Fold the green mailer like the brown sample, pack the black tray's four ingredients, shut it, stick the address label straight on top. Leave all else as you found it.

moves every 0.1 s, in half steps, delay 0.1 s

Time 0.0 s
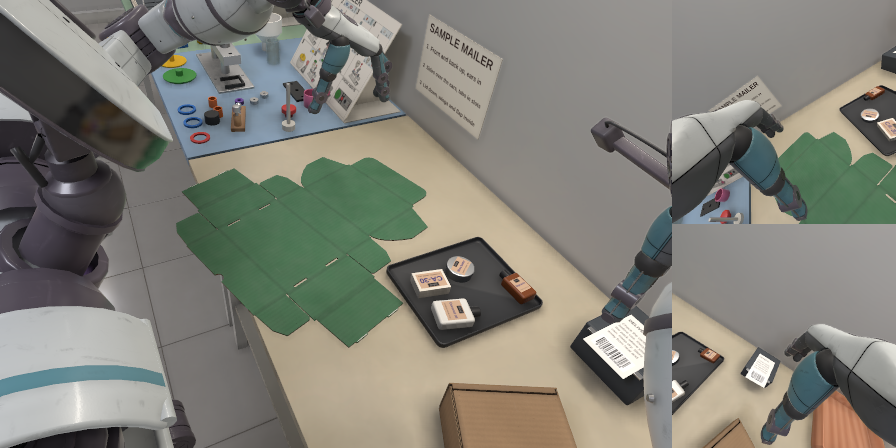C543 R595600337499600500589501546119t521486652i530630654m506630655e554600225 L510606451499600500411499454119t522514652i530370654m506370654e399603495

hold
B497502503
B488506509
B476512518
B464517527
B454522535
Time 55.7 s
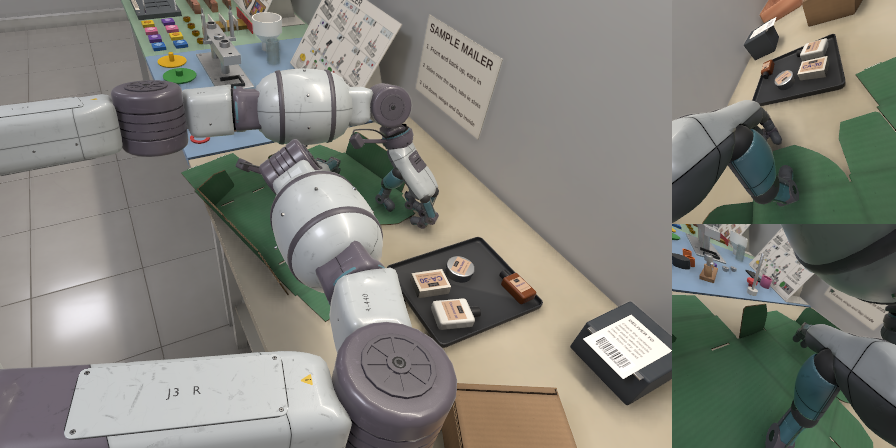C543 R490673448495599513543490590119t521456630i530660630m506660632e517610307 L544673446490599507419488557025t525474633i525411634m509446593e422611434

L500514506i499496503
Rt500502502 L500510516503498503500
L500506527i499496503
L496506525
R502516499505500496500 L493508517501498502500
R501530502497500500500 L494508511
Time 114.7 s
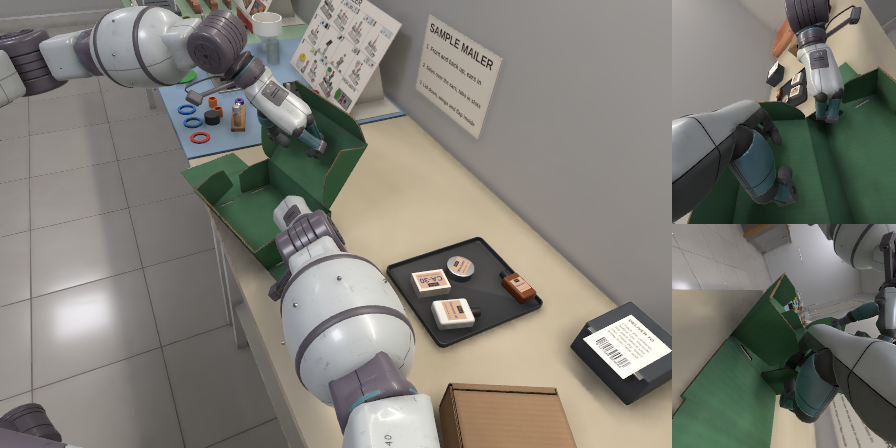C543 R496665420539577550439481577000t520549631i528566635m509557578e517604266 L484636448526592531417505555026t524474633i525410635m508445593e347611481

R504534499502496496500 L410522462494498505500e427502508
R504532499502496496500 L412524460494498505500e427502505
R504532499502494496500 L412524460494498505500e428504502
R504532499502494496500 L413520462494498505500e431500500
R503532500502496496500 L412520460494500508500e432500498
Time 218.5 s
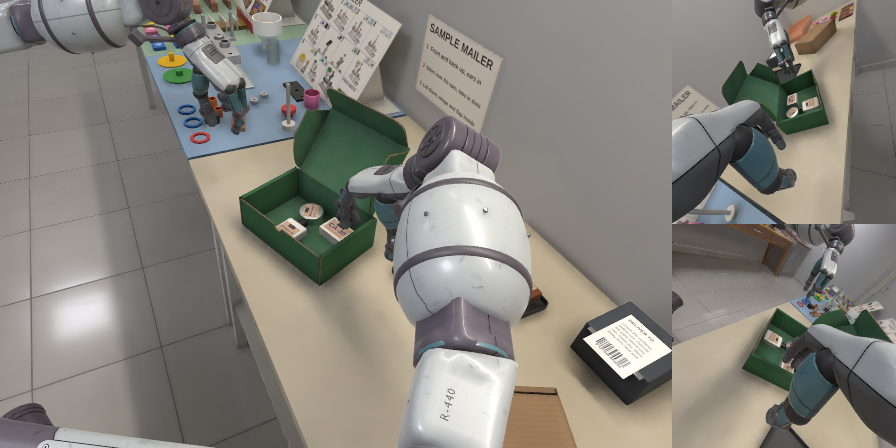C543 R523644398501600501437499578084t522506653i530610655m506610654e518599270 L444636473500600500409500540023t521472653i522412655m509446592e312602483

R552498489499536498500
R552498489500536500500
R552500489502536499500
R552500492502536499500e496490477
R552500492502534499500e496488480
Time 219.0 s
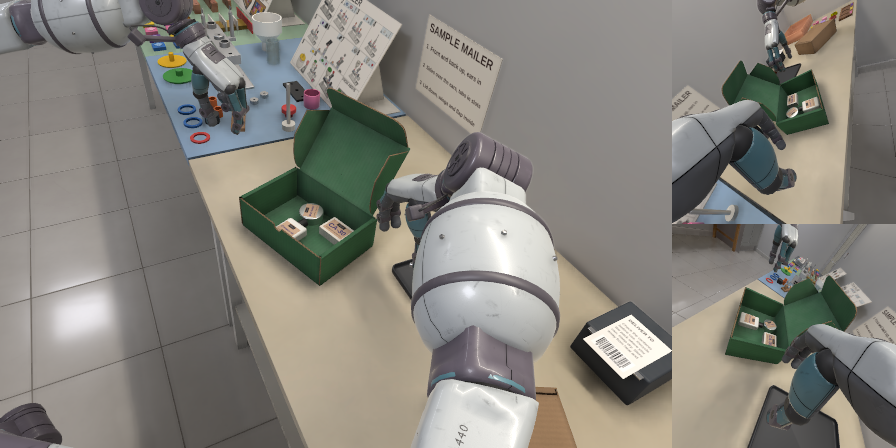C543 R536643395501600500464500593084t522506653i530610655m506610654e517599265 L444635473500600500409500540023t521472653i522412655m509446592e312602483

R552500492500534500500e495490483
R551502495500536500500
R553502496502536499500
R553502496500536497500
R553502496500536497500
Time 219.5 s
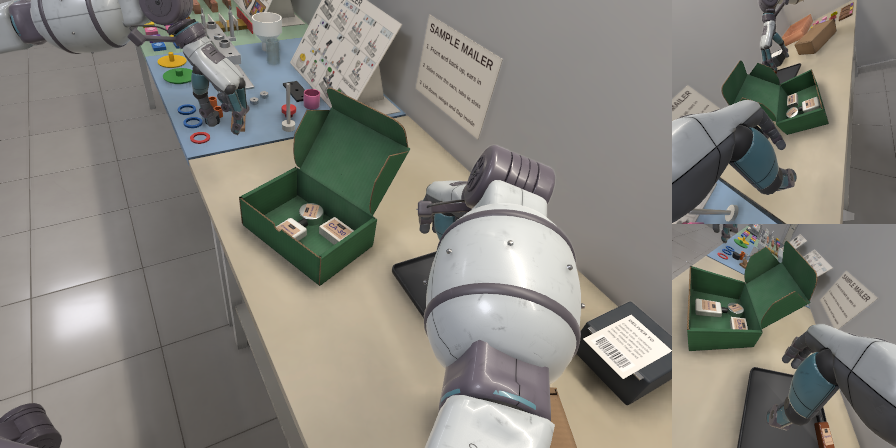C543 R552644393501600500500500600084t522506653i530610655m506610654e516596262 L444636473500600500409500540023t521472653i522412655m509446592e312602483

R551502498502536499500
R552502499502536499500
R552502499500536500500e501484507
R552502499499536498500e502486511
R552500499500536497500e503494513
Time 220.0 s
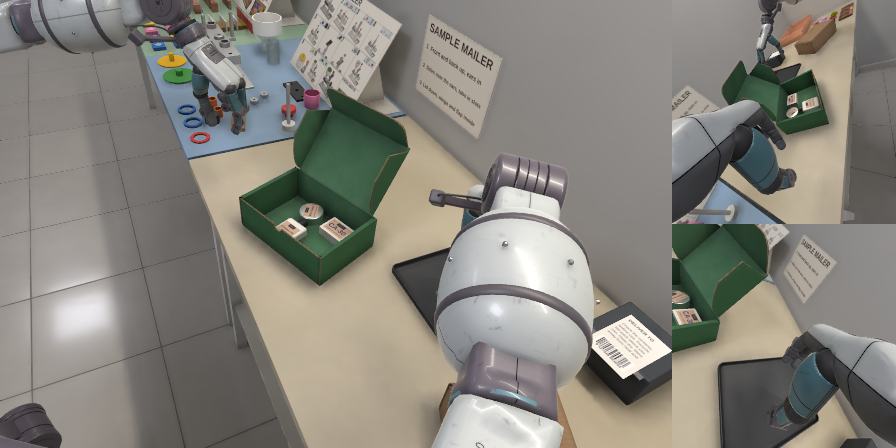C543 R565645393500600500531500595084t522506653i530610655m506610654e517594263 L444635473500600500409500540023t521472653i522412655m509446592e312602483

R552502499500534497500e503492516
R552502499502536499500
R552502499500536500500
R552504499499536498500
R554502501500536497500
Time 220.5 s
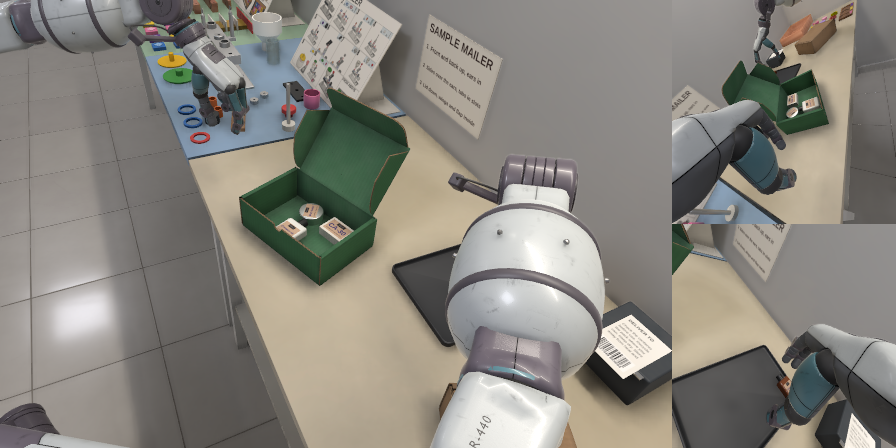C543 R580645392500600499561500579084t522506653i530611655m506610654e517593267 L444635473500600500409500540023t521472653i522412655m509446592e312602483

R552506499500536497500
R550514499499534498500
R545526500499530498500e504498531
R543548500499528498500
R537562500499522498500
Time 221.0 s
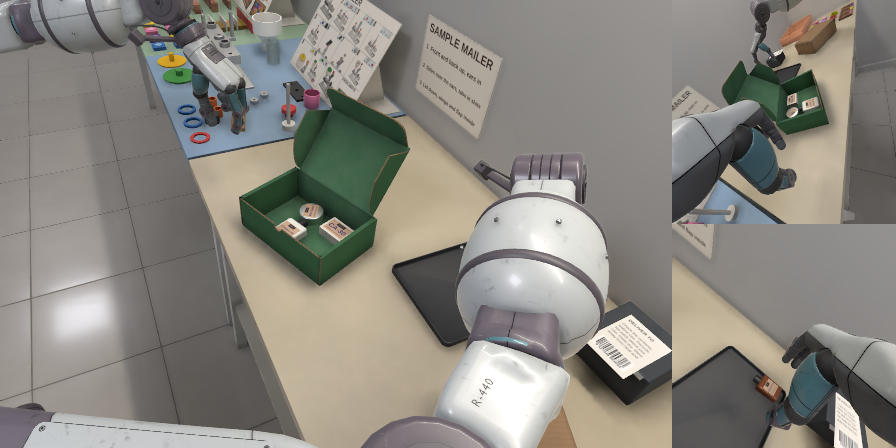C543 R594648392500600499583500556084t522506653i530611655m506610654e518592275 L444635473500600500409500540023t521472653i522412655m509446592e312602483

R521544500499512498500
R506516500
hold
R497498500502500499500
hold
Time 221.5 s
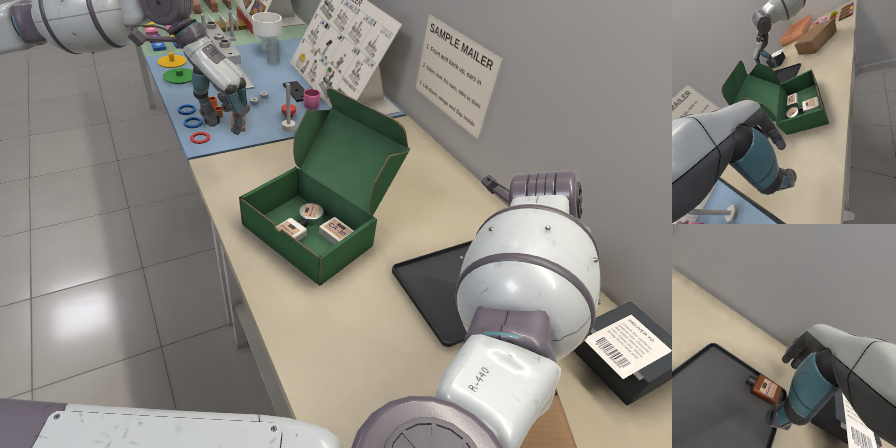C543 R599657392501600499589500546084t522506653i530611655m506610654e519595279 L444635473500600500409500540023t521472653i522412655m509446592e312602483

hold
R487522509500502500500t500503500i500499500m500498500
R471540515500504500500t500506500i500496500m500495500
R475544511t500506500
R487534501t500505500i500496500m500495500e499504496
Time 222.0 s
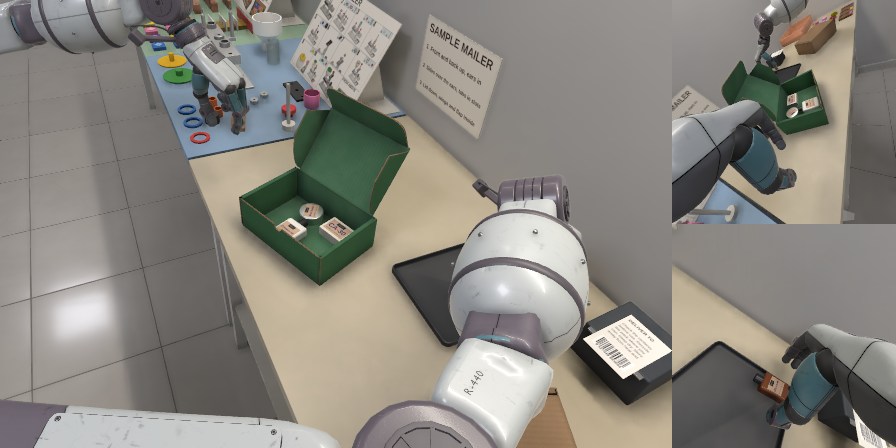C543 R596661393501600499589500545080t522508653i530609655m506608654e519597279 L444636473500600500409500540023t521472653i522412655m509446592e312602483

R490520495t500505500i500496500m500495500
R486508493i500496500m500495500
R483502493t499504500i500496500m500495500
R485500492t499504500i500496500m500495500
R486500493i500495500m499500500
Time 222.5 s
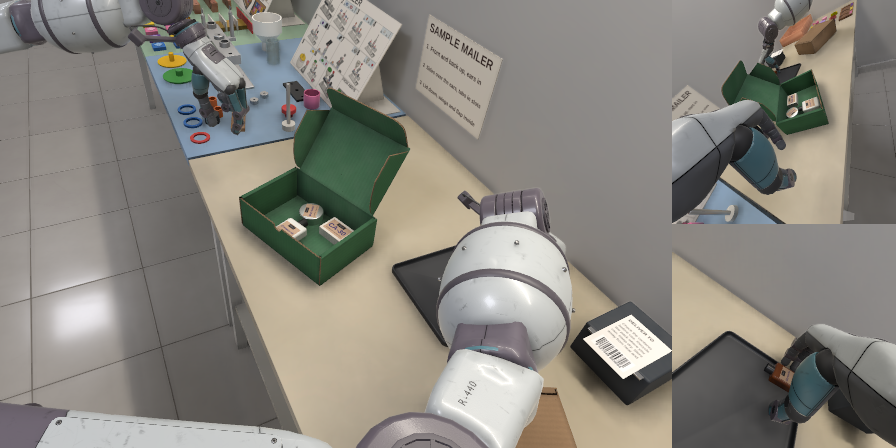C543 R592666392501600499589500545066t522515653i530603655m506601654e519598277 L444636473500600500409500540023t521472653i522412655m509446592e312602483

R489502494t500504500i500495500m500501500
R493506495t500504500i500495500m500502500
R495510497t500504500i500495500
R497510500498500501500t500504500i500495500
R500512500t500503500i500495500
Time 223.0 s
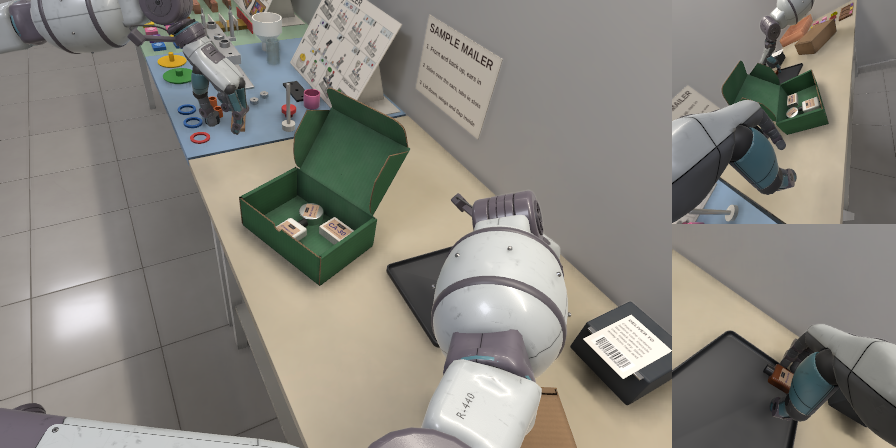C543 R589666391502600499589499545057t521521653i529597655m506601654e518598274 L444635473500600500409500540023t521472653i522412655m509446592e312602483

R500512500t500503500i500494500
Rt500503500
Rt500503500i500494500
Rt500503500i500494500
Rt500503500
